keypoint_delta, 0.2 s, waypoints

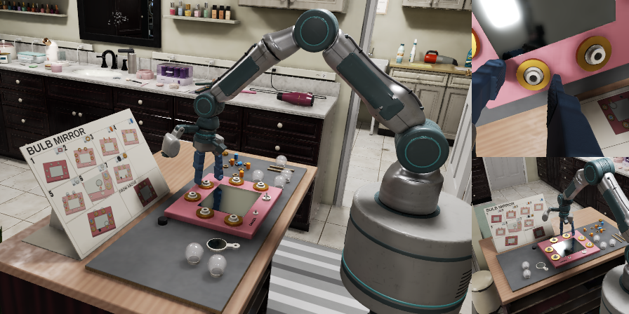R -85 546 1170, -9 99 -5, -83 -10 -55, 62. Base. Camera 609, 2 37 93, 100 -6 0

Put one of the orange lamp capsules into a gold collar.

R505468515475497480530505524
